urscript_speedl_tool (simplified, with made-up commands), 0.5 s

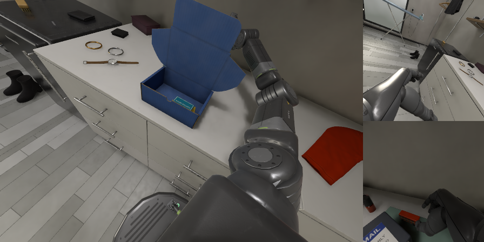R 268 289 766, -49 78 39, 48 -13 87, 22, tips 15 21 125, 15 72 126, 6 44 74, -10 40 66, -21 39 60. L -364 308 18, 41 50 76, 90 -13 -41, 96, tips 15 12 123, 21 -106 124, 4 -106 125, -13 -107 122, -28 -104 102. Base. Head -46 43. Camera 1156, 17 80 57, 98 -21 0

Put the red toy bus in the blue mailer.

right: speedl(in_tool([0.001, 0.005, 0.081, 0.01, 0.00, -0.01]), a=5)
right: rq_move(196)
right: set_thumb([0.000, 0.000, 0.000])
right: set_index([0.000, 0.000, 0.000])
right: set_middle([0.000, 0.000, 0.000])
right: set_ring([0.000, 0.000, 0.000])
right: set_little([0.000, 0.000, 0.000])
left: speedl(in_tool([0.000, 0.000, 0.000, 0.00, 0.00, 0.00]), a=5)
left: rq_move(0)
left: set_thumb([0.000, 0.000, 0.000])
left: set_index([0.000, 0.000, 0.000])
left: set_middle([0.000, 0.000, 0.000])
left: set_ring([0.000, 0.000, 0.000])
left: set_little([0.000, 0.000, 0.000])
set_base([0.000, 0.000, 0.000])
set_head([0.00, 0.00])
